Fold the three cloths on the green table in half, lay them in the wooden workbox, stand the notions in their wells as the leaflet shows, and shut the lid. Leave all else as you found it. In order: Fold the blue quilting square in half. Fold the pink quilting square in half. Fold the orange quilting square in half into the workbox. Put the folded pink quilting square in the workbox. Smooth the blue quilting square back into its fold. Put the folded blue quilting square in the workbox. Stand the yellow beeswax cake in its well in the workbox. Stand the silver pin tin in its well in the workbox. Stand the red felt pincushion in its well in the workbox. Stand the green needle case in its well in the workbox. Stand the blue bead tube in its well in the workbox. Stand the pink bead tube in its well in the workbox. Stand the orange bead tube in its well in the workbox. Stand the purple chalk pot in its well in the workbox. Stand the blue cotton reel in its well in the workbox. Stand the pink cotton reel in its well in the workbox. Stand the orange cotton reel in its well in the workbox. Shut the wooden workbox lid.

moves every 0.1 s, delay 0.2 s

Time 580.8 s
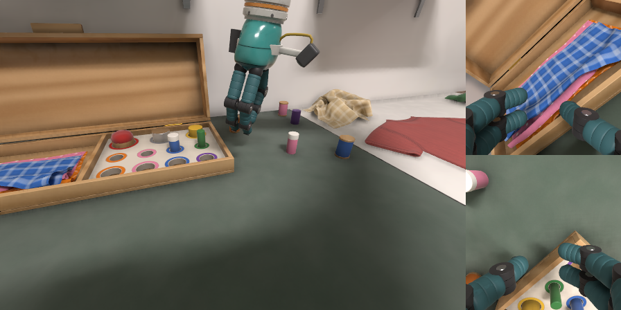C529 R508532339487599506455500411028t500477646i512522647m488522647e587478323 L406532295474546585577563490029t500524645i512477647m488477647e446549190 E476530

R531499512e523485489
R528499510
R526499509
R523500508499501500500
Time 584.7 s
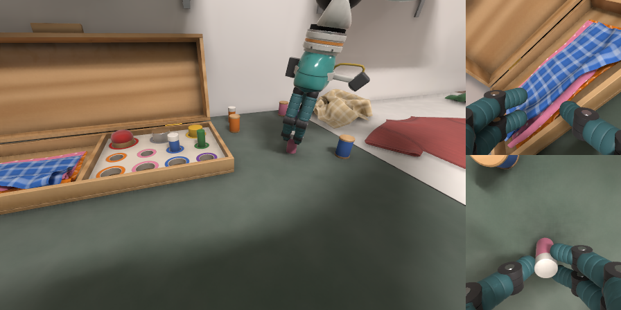C529 R531542347488599506453500412013t500485645i512514646m488515647e605474313 L406532295474546585577563490029t500524645i512477647m488477647e446549190 E476530

hold
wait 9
R500493500
R500486500
R498482499
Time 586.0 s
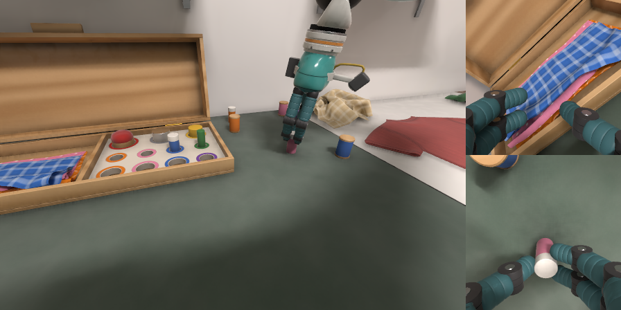C529 R531542347488599506453500412013t500485645i512514646m488514647e605474313 L406532295474546585577563490029t500524645i512477647m488477647e446549190 E476530

R495483498
R488487495
R481491492500499500500
R475494489
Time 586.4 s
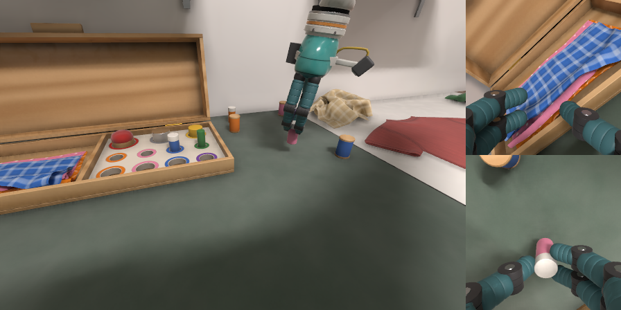C529 R530536347488599506453500412013t500485645i512514646m488514647e605471314 L406532295474546585577563490029t500524645i512477647m488477647e446549190 E476530

R473496488500499500500
R470497488500499500500
R468497488500499500500
R466498488500498500500
